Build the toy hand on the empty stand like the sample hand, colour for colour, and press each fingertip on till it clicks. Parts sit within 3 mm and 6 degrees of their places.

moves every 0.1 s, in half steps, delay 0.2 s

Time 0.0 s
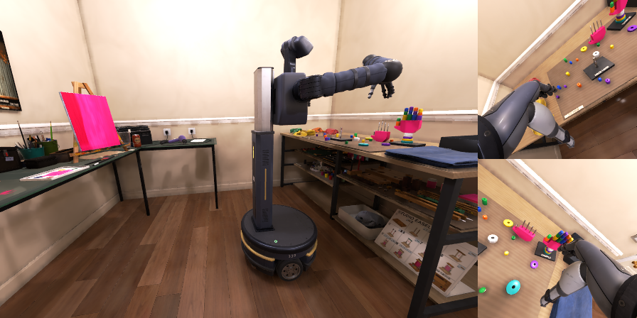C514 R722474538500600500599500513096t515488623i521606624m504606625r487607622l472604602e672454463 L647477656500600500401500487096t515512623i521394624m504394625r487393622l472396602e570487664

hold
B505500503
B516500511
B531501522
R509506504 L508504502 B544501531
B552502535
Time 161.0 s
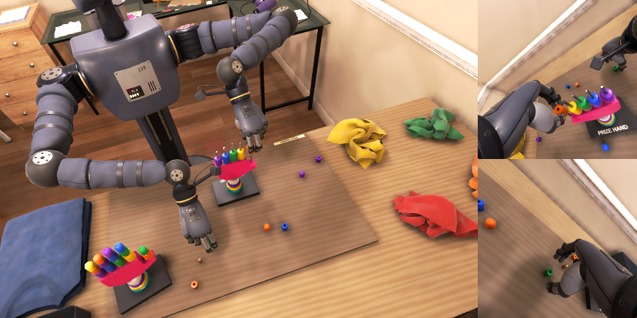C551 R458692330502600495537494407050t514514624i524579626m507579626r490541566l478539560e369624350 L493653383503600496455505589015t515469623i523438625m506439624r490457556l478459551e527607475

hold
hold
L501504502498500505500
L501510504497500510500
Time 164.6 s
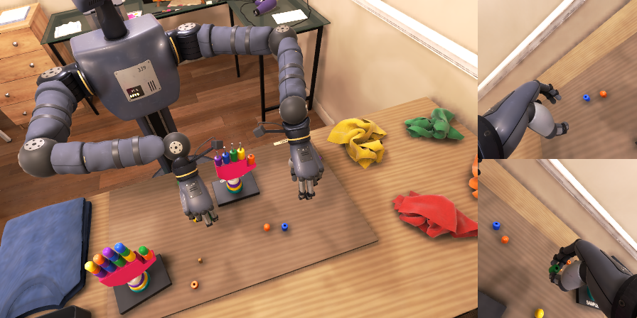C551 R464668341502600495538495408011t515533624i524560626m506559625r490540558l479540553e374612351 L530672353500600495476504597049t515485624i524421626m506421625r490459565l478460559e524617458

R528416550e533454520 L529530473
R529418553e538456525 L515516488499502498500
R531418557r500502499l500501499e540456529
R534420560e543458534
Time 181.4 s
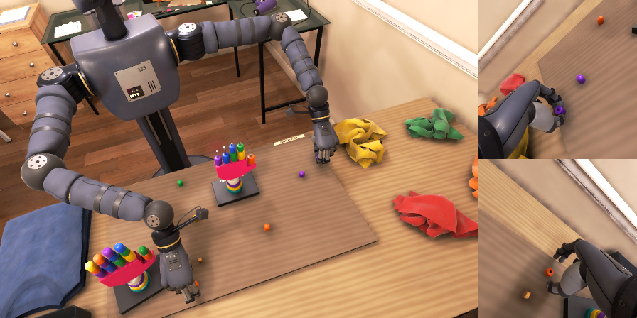C551 R449693299502600495529495405049t515515624i524579626m506579625r490540566l478539560e365626349 L554697404501600495479505598013t515467624i524440625m506439625r490460564l479461558e526621501

L457412487l501499498
L445410483t501490497m500505498r500500497l500500498
L438414479t501488496i499506498r500500497l500500498
L433418479t502486495i499507498m500506498l500500498
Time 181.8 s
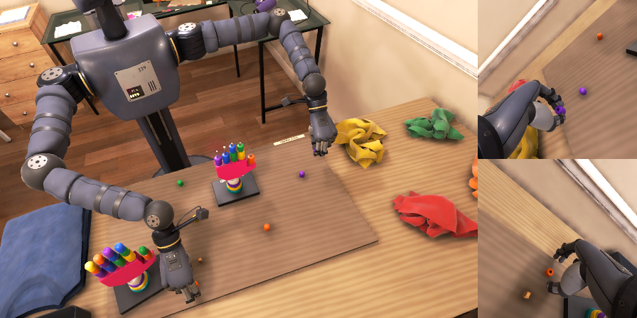C551 R449693299502600495529495405049t515515624i524579626m506579625r490540566l478539560e365626349 L547681402501600495479505598012t515467624i524440625m506440625r490460561l479460555e525618505

L431422478t502486495r500499497l500499498
R500500500 L429424478i498508498l500499498
L426426477i498508497
L423426474e505472466
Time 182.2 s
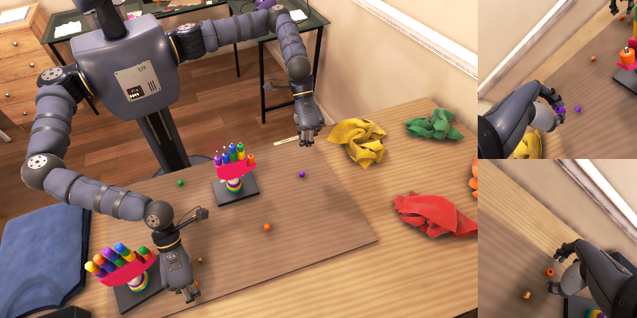C551 R449693299502600495529495405049t515515624i524579626m506579625r490540566l478539560e365626349 L532663397501600495479505598011t515466624i524440625m507439625r490460558l479460553e525616503

L423428474r499499499l500499499
R500500500 L423430474
L421432475t501489497i499507498m500505498r500499499
L417434474t501490497i499506498r500498499
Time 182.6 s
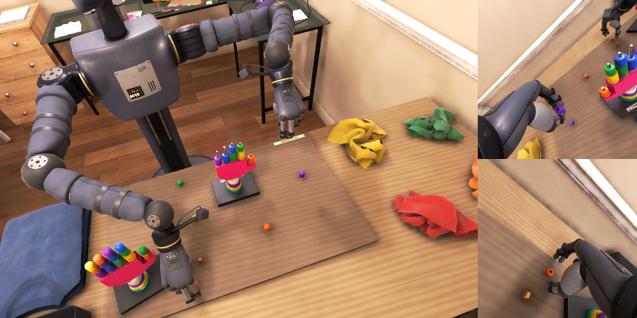C551 R449693299502600495529495405049t515515624i524579626m506579625r490540566l478539560e365626349 L515646392501600495479505598012t515467624i524440625m506439625r490459557l478459551e526610495

L414440473t501489497i499507498e496456440
R497500499 L409450470t501491497i499505498m499504498e491452433
L407462469t501490497i499506498e488456428
L407488469e485466427
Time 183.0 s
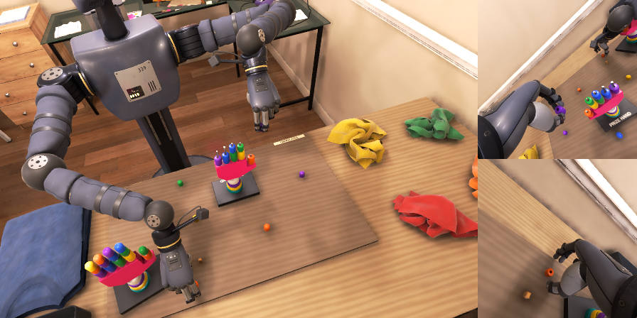C551 R449693299502600495529495405049t515515624i524579626m506579625r490540566l478539560e365626349 L497633386501600495479505598012t515467624i524441625m507439625r490457556l478459551e526600481

L414516473m500504499e484478431
L443534482e490494453
L473540490e498508477
R503498503 L493532498e501510491
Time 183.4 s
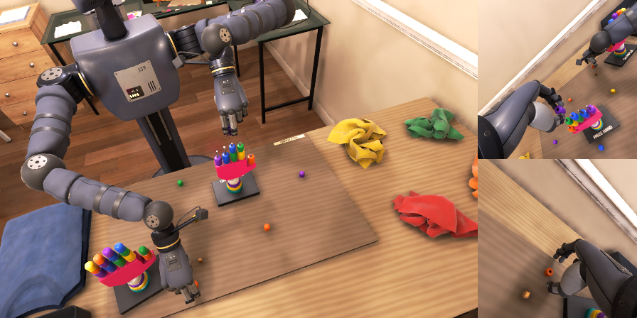C551 R449693299502600495529495405049t515515624i524579626m506579625r490540566l478539560e365626349 L477632379501600495479505598012t514467624i524441625m506439625r490457556l478459551e523595467

L498518501
R500500500 L500510500
L498506501
hold
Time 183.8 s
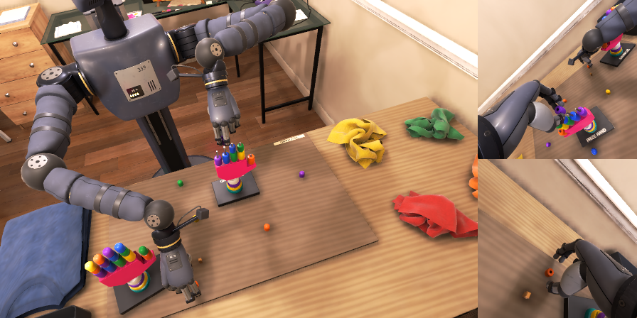C551 R449693300502600495529495405049t515515624i524579626m506579625r490540566l478539560e366626349 L475638378501600495479505598012t514467624i524441625m506439625r490457556l478459551e523597466

R498500501 L500500500
hold
L500500500
hold
hold
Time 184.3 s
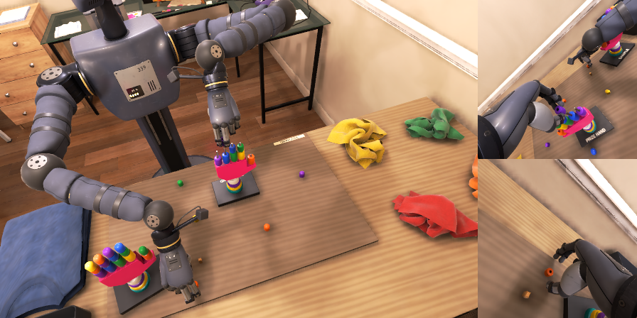C551 R449693299502600495529495405049t515515624i524579626m506579625r490540566l478539560e365626349 L475639378501600495479505598012t514467624i524441625m506439625r490457556l478459551e523597466

L501504502499500503500
L501508502496500506500
L501510502
L500512500
L498512501
R500500500 L498512501
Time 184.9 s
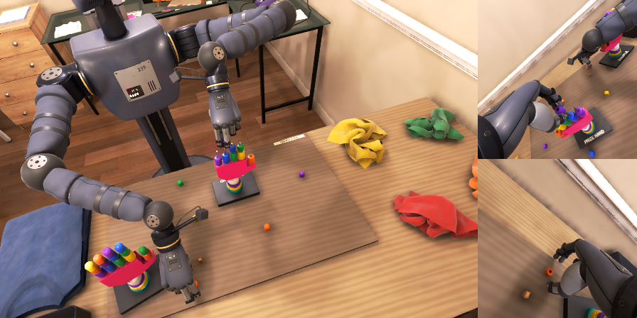C551 R449693299502600495529495405049t515515624i524579626m506579625r490540566l478539560e365626349 L475640379498600493479506598012t514467624i524441625m506439625r490457556l478459551e524599467

L498520501
L498528501
L500530500
L500528500
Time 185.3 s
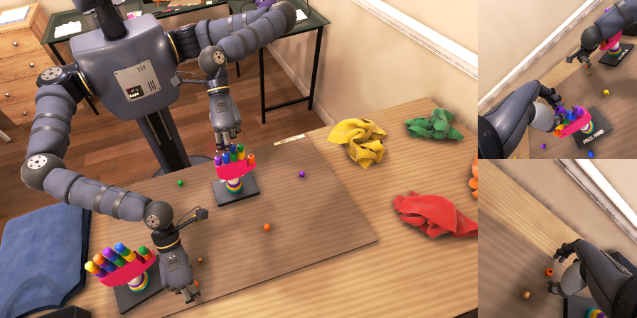C551 R449693299502600495529495405049t515515624i524579626m506579625r490540566l478539560e365626349 L475644379498600493479506598012t514467624i524441625m506439625r490457556l478459551e524601467

L499518498
hold
L498500501
hold
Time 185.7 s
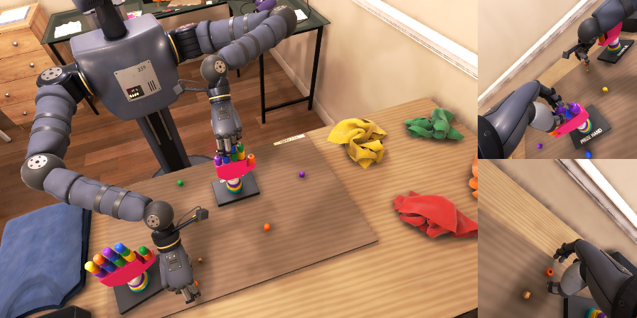C551 R449693299502600495529495405049t515515624i524579626m506579625r490540566l478539560e365626349 L475649378498600493479506598012t514467624i524441625m506439625r490457556l478459551e525603466

hold
Lt502491497i498506498
R500510500t500508500i500491500m500491500 Lt501495499i499503499m500502499
R498526501501502502500t500512500i500488500m500488500 L500498500t499500500i501500500m500500501
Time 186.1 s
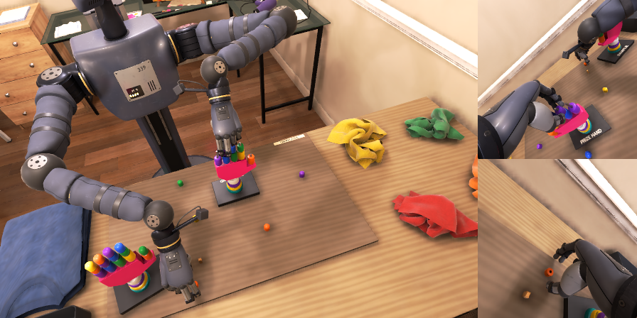C551 R449693299502600495529495405049t515515624i524579626m506579625r490540566l478539560e365626349 L475649378498600493479506598012t514467624i524441625m506439625r490457556l478459551e525603466

R498534501t500512500i500487500m500488500e508512504 L500496500t500501500i501499500m500498500
R500528500t500510500i500487500m500487500e508508504 Lt500502500i500497500m500497500e499494503
R500514500t500509500i500494500m500494500 L500486500t500503500i500496500m500496499
R500506500t500503500i500494499m500494499 L501464502t500508500i500491500m500492500r500501502l500501501
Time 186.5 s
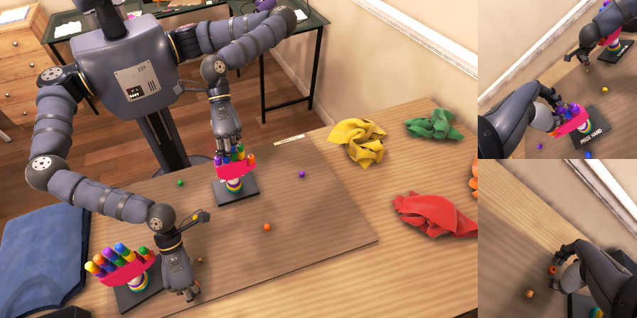C551 R449699299501600496529495404025t515526624i524566626m506567626r490540566l478539560e367629349 L475649378498600493479506598015t514469624i525439625m506438626r490457556l478459551e525603467

Rt500503500 L516454503t501514500i500485500m500486500r500504503l501503503
Rt501502499i499497499 L540452505i499487500r500501505l501502505
R500500500t501509498i499495499m500496499r500500498l501500498 L565468509r500501504l500501503
R501498502t502515495i498493498m500494497r500500497 L586488515r500499505l500500502
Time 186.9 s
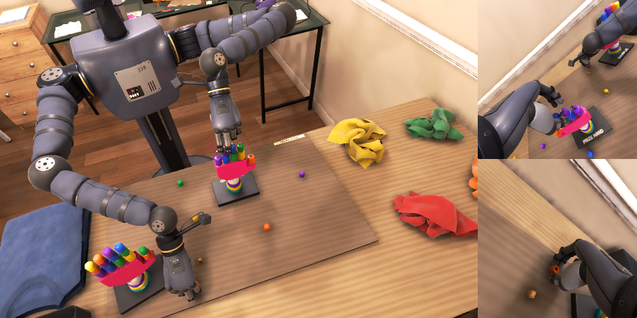C551 R449700299501600495529495404014t515531625i524560625m506560625r490540566l478539560e367629350 L477641379498600493479506598037t515479624i525427625m506427625r490459558l478461553e525600470

R501484504t502515495i499492498m500494497l501500497 L593514516502500499500r500501505l500499503
R505464509t502515495i498491497m500493497r500500497l501500497 L588536516e506524555
R507442521r500500497 L581552514r500500502l500500503
R514424540t501514496r500500497l500500497 L576560512499500498500r500500501
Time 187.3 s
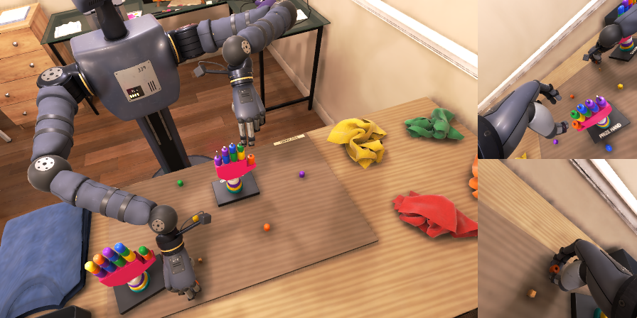C551 R449698300501600495529495404012t515533624i524560626m506559625r490540563l479539557e367627349 L496641382498600494479506598046t515484624i524422625m506422625r490460564l478461557e527605483

R521416554r500500497e501450497 L574566512
R523418560e504450501 L572568513501500497500l501500501
R526418561r500501497l500501498e508452504 L570570514
R526420561e513454506 L565574511
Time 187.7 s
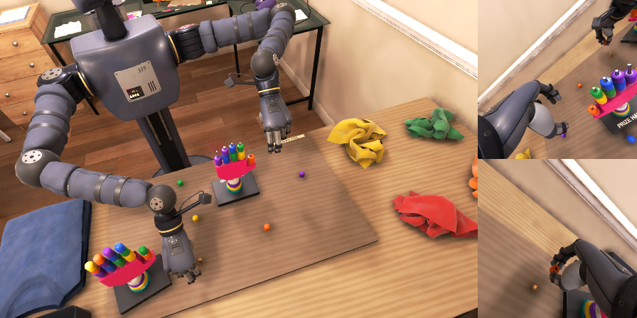C551 R453681309502600495528495404012t515533624i524560625m506559625r490540559l479539554e366617349 L513654385499600494479506598046t515484624i524422625m506422625r490460566l478461559e527611490

R524420564e518454509 L561576511
R524420564 L559576511499500498500
R525420565r499501499l500501499 L555580511
R525422565 L547584507
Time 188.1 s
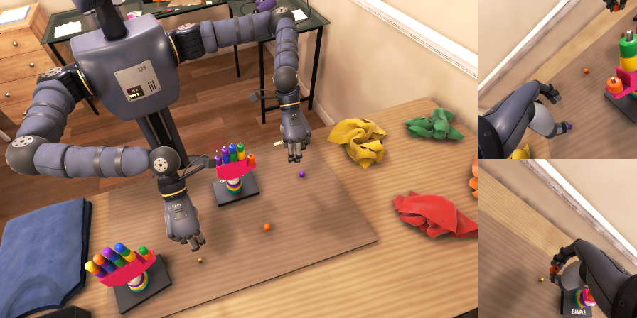C551 R458663323502600495528495404012t515533624i524559625m506559625r491541557l479540552e370607350 L527671387500600495479505598046t515484624i524422625m506422625r490460566l479461560e527616494

R524426568 L532576506502500499500
R525430572e531454523 L516560503
R524432576r500502499l500501499 L505538502499500498500
R522436581 L501514502
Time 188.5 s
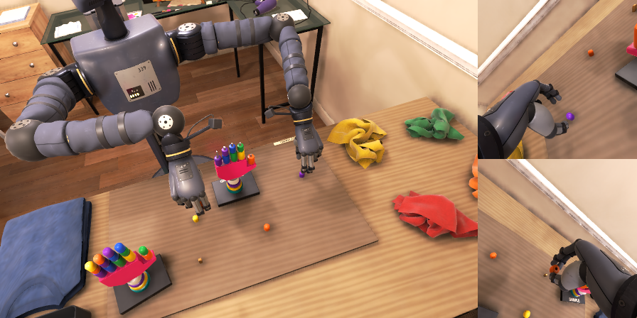C551 R464646338501600495528495404012t515533624i524559625m506559625r490542556l478541551e376598354 L536688389500600496480504598046t515484624i524422625m506422625r490460566l479461560e527621492

R518448587
R515464592
R512486595e537480527
R510508594e536488525
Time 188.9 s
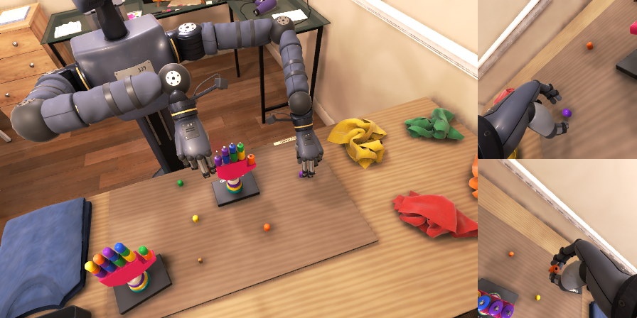C551 R468633357501600495528495404012t515533624i524559625m506559625r490543556l478542551e384591361 L537692389501600495480505598046t515484624i524422625m506422625r490460566l479461560e527621492

R507528574e532502519
R504540541
R501538515
R499524503
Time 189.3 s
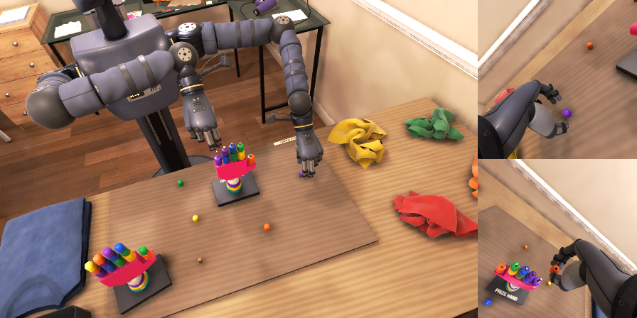C551 R470636375501600495529495404012t515533624i524559625m506559625r490544556l478542551e390591365 L537692389501600495480505598046t515484624i524422625m506422625r490460566l479461560e527621492

R498512501
R498508501
hold
R502502499
